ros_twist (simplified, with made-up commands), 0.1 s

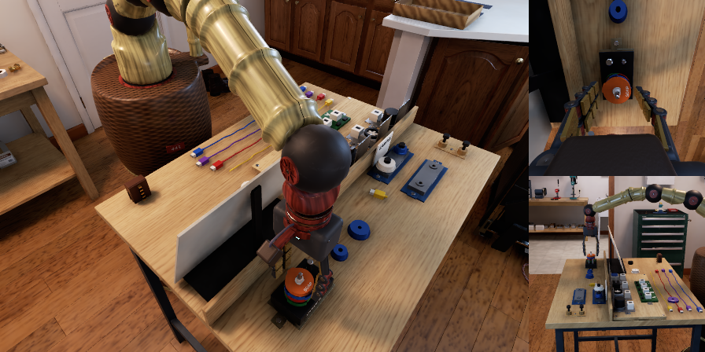R 852 43 86, -1 0 -100, 94 33 -1, 67. Base. Camera 1081 -153 612, -64 35 -68, 49 87 -1

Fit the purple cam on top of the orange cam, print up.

twist: {linear: {x: 0.003, y: 0.010, z: 0.102}, angular: {x: 0.00, y: 0.00, z: 0.00}}
gripper: {position: 0.067}
cmd_vel: {linear: {x: 0.000, y: 0.000}, angular: {z: 0.00}}
